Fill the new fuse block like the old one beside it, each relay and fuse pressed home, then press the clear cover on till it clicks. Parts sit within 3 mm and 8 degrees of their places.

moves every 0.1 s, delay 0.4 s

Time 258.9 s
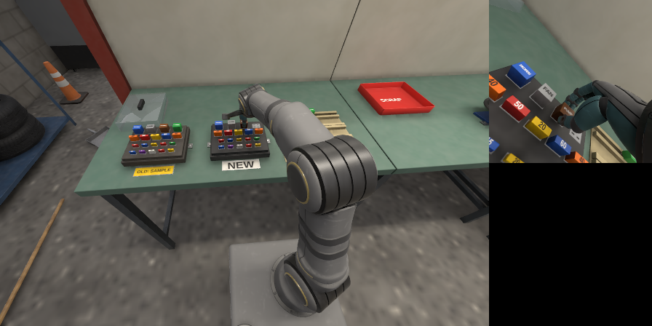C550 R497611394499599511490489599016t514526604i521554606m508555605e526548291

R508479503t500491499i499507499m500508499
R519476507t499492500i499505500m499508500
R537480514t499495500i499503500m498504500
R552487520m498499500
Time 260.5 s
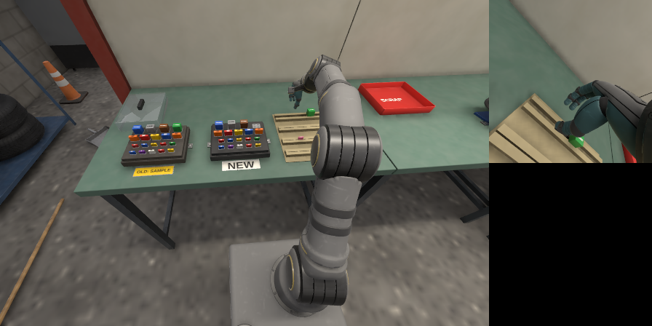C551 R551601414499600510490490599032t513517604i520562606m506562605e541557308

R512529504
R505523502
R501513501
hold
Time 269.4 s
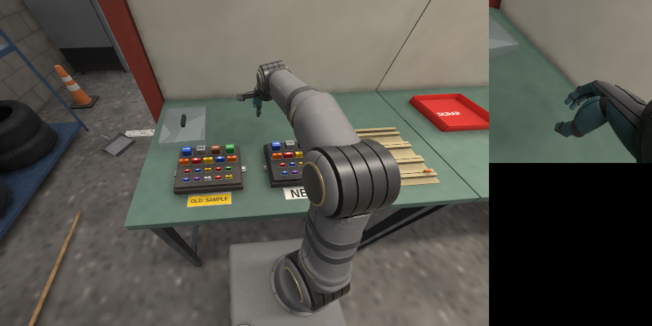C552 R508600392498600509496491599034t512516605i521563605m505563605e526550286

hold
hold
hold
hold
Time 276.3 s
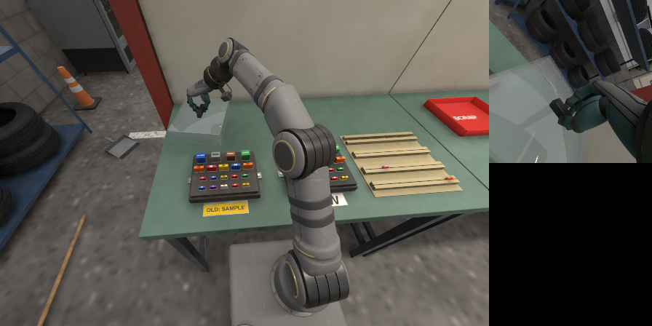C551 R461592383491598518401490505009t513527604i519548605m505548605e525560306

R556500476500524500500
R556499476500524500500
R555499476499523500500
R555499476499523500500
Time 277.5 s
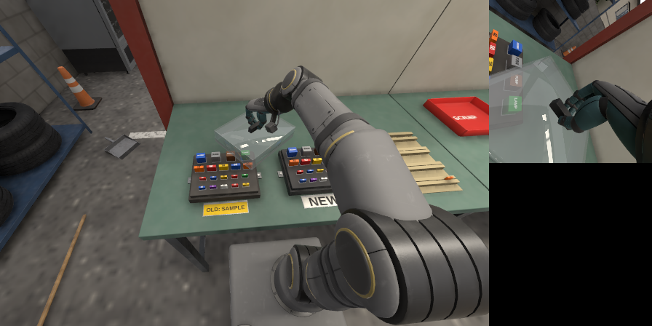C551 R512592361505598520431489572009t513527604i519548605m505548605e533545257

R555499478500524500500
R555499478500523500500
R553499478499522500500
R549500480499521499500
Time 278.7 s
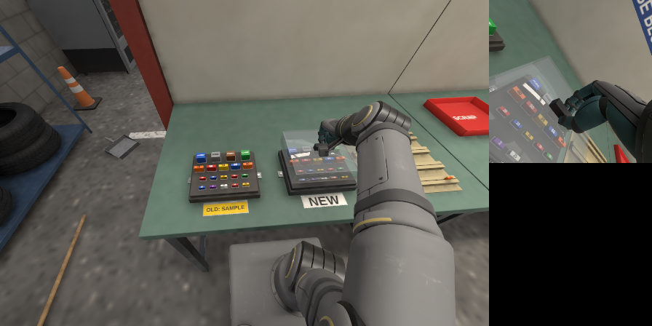C551 R556594342516598512489489599008t513527604i519548605m506548605e523551239

hold
hold
hold
Ri499491497m499490495
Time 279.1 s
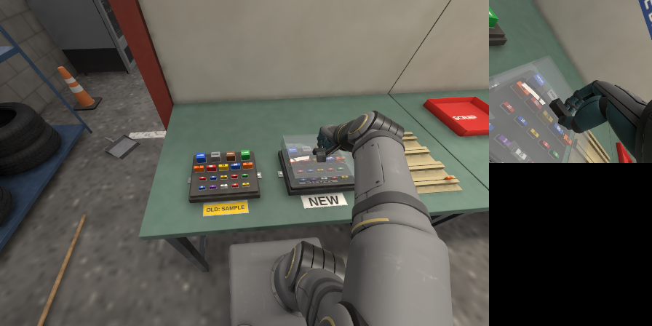C551 R556598342516598512490489599008t513527604i519548605m506548605e524551239

hold
R501503501499500499500
R501506501498499498500
R501510501
R501511501
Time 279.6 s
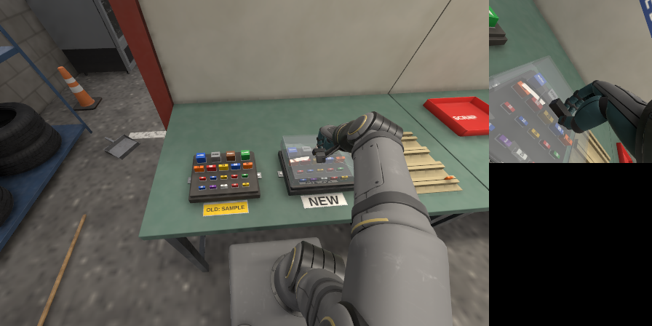C551 R556598342516598512490490599008t513527604i520548606m506548605e524551239

R501512501
R500512500
R500509501
hold
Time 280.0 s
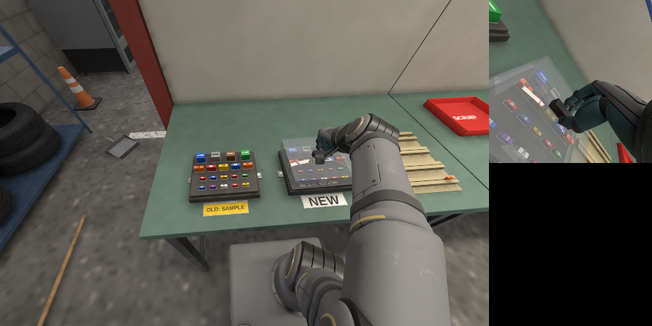C551 R557601342518598511489491599008t513527604i520548606m506548605e524551240

hold
hold
R500502500t502524490i498488495m498487493
R500504500t505536480i496481491m498481489
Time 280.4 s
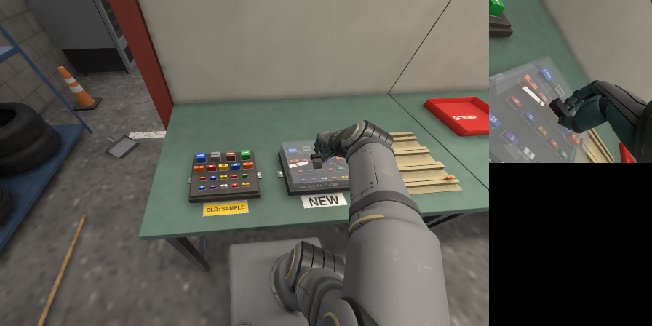C551 R557604342518598511489491599008t513527604i520548606m506548605e524551240

R500506500t506541474i495479488m498479486
R500508500i495478488m499478486
R501510500t507541474m499478486
R500512500
R500514500i495476488m498479488
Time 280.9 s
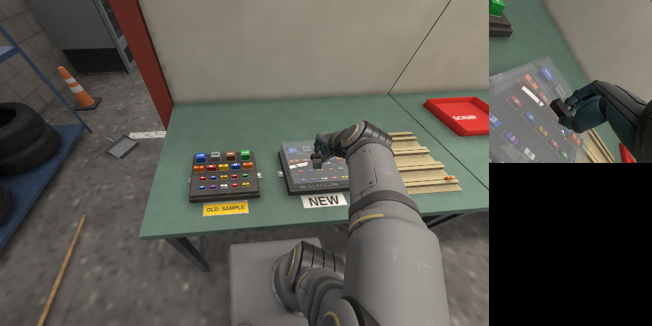C551 R557604342518598511489491599007t512528604i520548606m504548605e524551240

R501515500
R500515500
R500515500
hold
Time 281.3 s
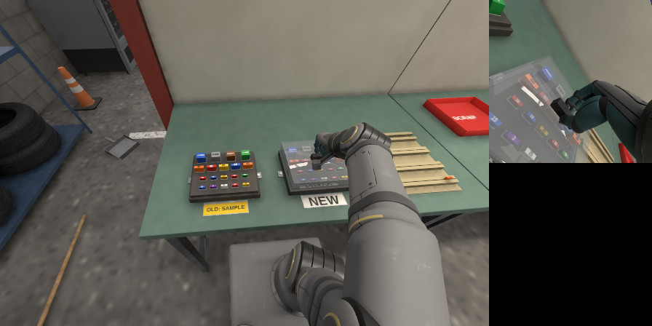C551 R557605343518598512489490599007t512528604i520548605m505548604e525551240

hold
R500508500t503523490i497488495m499488495
R500501500t500501500i500499500m500499500
R500499500t500499500i500501500m500501500
R500498500t500499500i500501500m500501500
R500494500t500499499i500502499m500502499
R500487500t500498499i500502499m500502499
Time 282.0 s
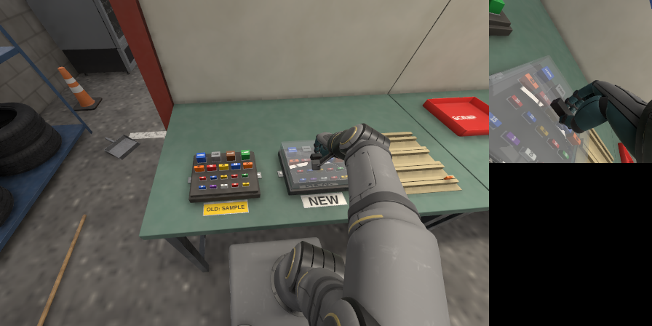C550 R554601345518598512488490599007t512528604i520548606m505548605e523547242

R501477500t500492500i500510499m500508499
R501468499t500487501i500515499m500514500
R501460496i500513500m500513501
R501455493
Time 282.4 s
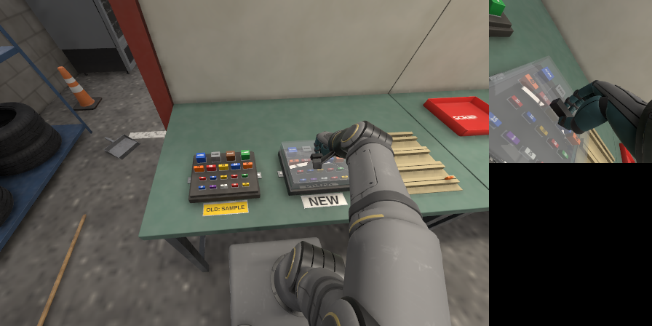C551 R557603342518598510489491599013t512525604i520551606m506551605e524551240

R501459491t501498500e494502498
R501467492
R501480495
hold
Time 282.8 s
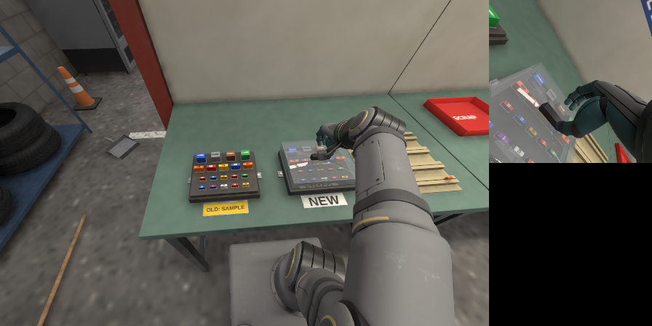C551 R557593341518598511489491599037t512514604i520565605m506564605e523551239

hold
hold
hold
hold
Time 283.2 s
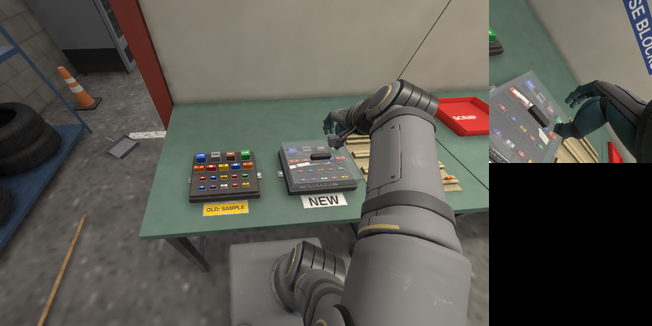C551 R557582338518598511489491599040t513513604i520566605m506566605e522552238

hold
R500501501
hold
hold
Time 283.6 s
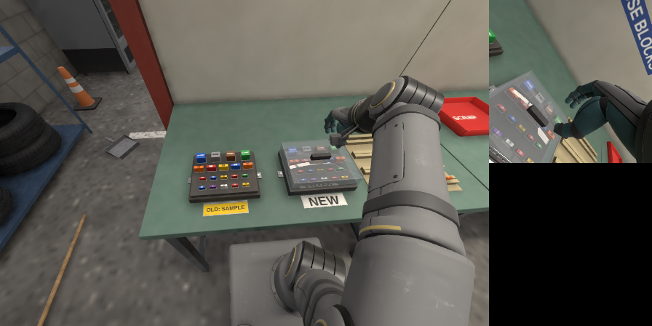C551 R557582338518598511489491599040t513513604i520566605m506566605e522552238

hold
hold
hold
hold
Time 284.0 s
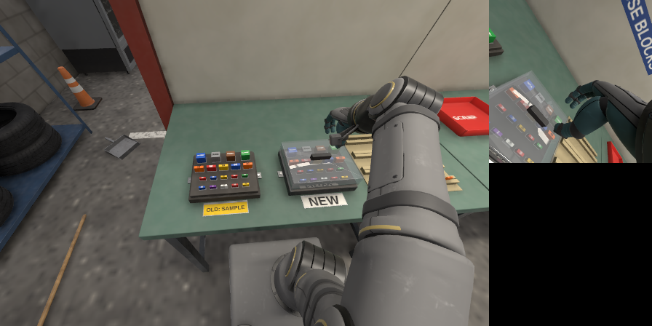C551 R557582338518598511489491599040t513513604i520566605m506566605e522552238

done
